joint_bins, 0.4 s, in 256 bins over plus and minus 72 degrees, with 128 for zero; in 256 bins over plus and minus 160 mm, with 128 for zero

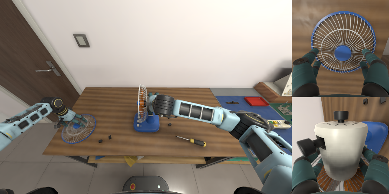R joints 61 33 -75 121 -151 86 78, 499 -38 234, 65 13 -75, -76 1 -65, 81, tips 19 -47 131, 19 51 131, -19 50 132, -19 -47 132. L joints 40 67 -56 74 78 -73 -89, 459 482 67, 0 -3 -100, 3 100 -3, 104, tips 18 60 131, 19 -60 131, -19 -60 131, -19 60 131. Torso joints 782. Base. Head 0 47. Camera 134 -1 681, 68 0 -73, 0 -100 0

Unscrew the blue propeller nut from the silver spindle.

128 128 128 128 128 128 128 151 128 128 128 128 128 128 128 128 128 128 128 128 125 125 140 130 160 121 96 160 128 118 128 128 137 128 128 137 128 128 119 128 128 128 128 128 128 128
